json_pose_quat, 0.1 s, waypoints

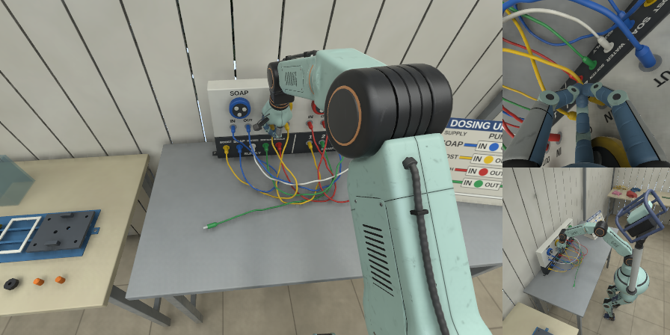R 659 61 162, 30 -1 -95, 94 16 29, 1, tips 0 -12 149, 6 -3 145, -5 -5 146. Base. Head -6 49. Camera 46 202 676, 66 -7 -75, -10 -99 0
{"arm": {"position": [0.659, 0.061, 0.162], "rotation": [0.118, 0.642, 0.752, 0.095], "gripper": 0.001, "thumb": [0.000, -0.012, 0.149], "index": [0.006, -0.003, 0.145], "middle": [-0.005, -0.005, 0.146]}, "base": [0.000, 0.000, 0.000], "head": [-0.102, 0.851]}

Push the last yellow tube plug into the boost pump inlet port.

{"arm": {"position": [0.648, 0.061, 0.162], "rotation": [0.117, 0.639, 0.754, 0.093], "gripper": 0.031, "thumb": [0.000, 0.018, 0.130], "index": [-0.022, -0.012, 0.122], "middle": [0.023, -0.014, 0.122]}, "base": [0.000, -0.001, 0.000], "head": [-0.117, 0.848]}
